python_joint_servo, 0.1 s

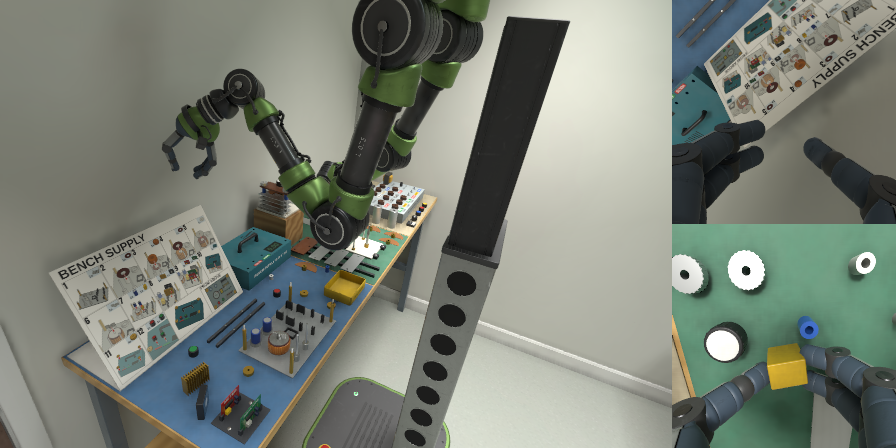R joints 23 16 53 -43 -58 -94, 492 -461 833, 0 1 -100, -3 100 1, 20, tips 0 -17 143, 12 21 146, -12 21 146. L joints -2 5 134 -31 -87 -140, 535 268 1242, 37 4 -93, 64 71 29, 31, tips 0 25 145, 12 -23 146, -12 -23 146. Torso joints 828. Base. Camera -131 866 1556, 36 -81 -46, -89 -45 9
right.servo_j([0.398, 0.272, 0.920, -0.754, -1.007, -1.645])
right.gripper.move(0.020)
right.move_thumb(0.000, -0.017, 0.143)
right.move_index(0.012, 0.021, 0.146)
right.move_middle(-0.012, 0.021, 0.146)
left.servo_j([-0.037, 0.080, 2.335, -0.540, -1.511, -2.444])
left.gripper.move(0.031)
left.move_thumb(0.000, 0.025, 0.145)
left.move_index(0.012, -0.023, 0.146)
left.move_middle(-0.012, -0.023, 0.146)
torso.move(0.828)
base.move(0.000, 0.000, 0.000)

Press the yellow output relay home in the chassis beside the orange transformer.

right.servo_j([0.398, 0.246, 1.007, -0.729, -1.052, -1.692])
right.gripper.move(0.006)
right.move_thumb(0.000, 0.015, 0.125)
right.move_index(0.012, -0.008, 0.133)
right.move_middle(-0.012, -0.008, 0.133)
